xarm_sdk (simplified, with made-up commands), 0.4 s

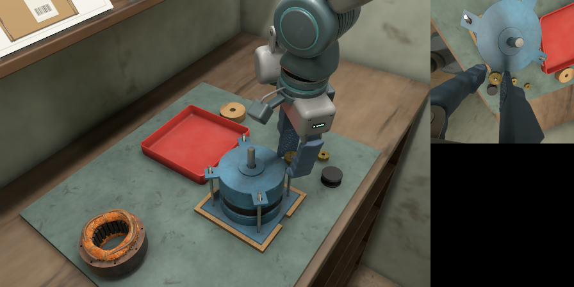R 444 -276 121, 7 -12 -99, 51 -85 14, 31. Camera 412 180 545, 25 -70 -66, -96 -28 -6
arm.set_servo_cartesian([443.8, -276.1, 120.8, 171.9, -0.2, 30.8])
arm.set_gripper_position(294)

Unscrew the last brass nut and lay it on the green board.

arm.set_servo_cartesian([437.8, -277.2, 119.3, 171.9, -0.2, 4.2])
